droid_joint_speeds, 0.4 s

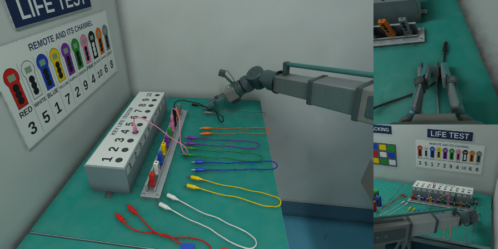R joints -41 81 120 120 50 -49 112, 586 640 30, 6 81 -58, 100 -7 0, 20. Torso joints 579. Base. Camera -385 571 538, 83 15 -53, 16 -99 -4

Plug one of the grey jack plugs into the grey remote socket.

[0.00, -0.01, 0.001, 0.001, 0.01, 0.01, -0.01, 0.79, 0.000, 0.000, 0.000, 0.000]
